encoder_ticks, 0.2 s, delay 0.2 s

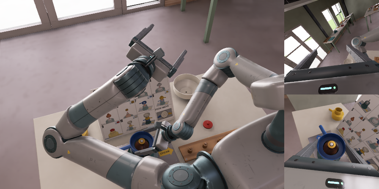R joints 76 4 -127 109 8 -55 -81, 501 161 944, 46 53 -71, 75 -66 0, 113. L joints 70 35 -26 144 -115 78 17, 506 54 1521, 61 -77 -21, -76 -49 -41, 128. Torso joints 916. Camera -117 435 2130, 58 -26 -77, -43 -90 -2
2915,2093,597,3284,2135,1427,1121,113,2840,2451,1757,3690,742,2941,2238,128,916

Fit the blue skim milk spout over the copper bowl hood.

2904,2092,593,3269,2130,1436,1121,103,2840,2451,1756,3690,742,2941,2239,128,917
